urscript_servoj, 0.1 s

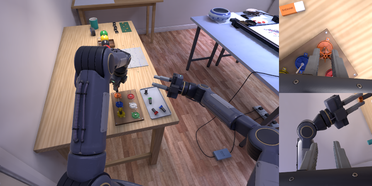R joints 2 87 50 50 31 58 0, 580 211 219, -17 98 10, -36 3 -93, 29. L joints 5 47 -22 69 -21 55 82, 567 440 90, 0 26 -97, 100 -1 0, 21. Torso joints 509. Camera 46 36 723, 62 30 -73, 44 -90 0
servoj([0.0368, 1.5151, 0.8647, 0.8641, 0.5426, 1.0192, -0.0001]) # right
rq_move(188) # right
servoj([0.0904, 0.8256, -0.3764, 1.2015, -0.3693, 0.9679, 1.4251]) # left
rq_move(206) # left
set_torso([0.509])

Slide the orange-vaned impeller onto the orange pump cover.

servoj([0.1003, 0.8513, -0.3784, 1.2102, -0.3679, 0.9300, 1.4331]) # left
rq_move(255) # left
